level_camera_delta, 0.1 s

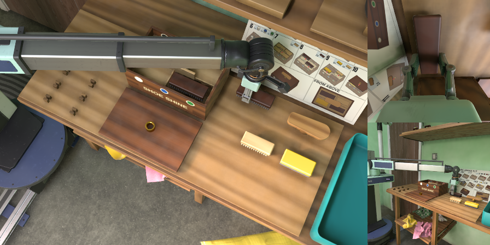R 180 1197 560, 0 100 0, -45 0 -89, 43. Base. Camera 1236, -2 93 36, 100 2 0

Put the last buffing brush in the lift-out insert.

R500500500500500500484
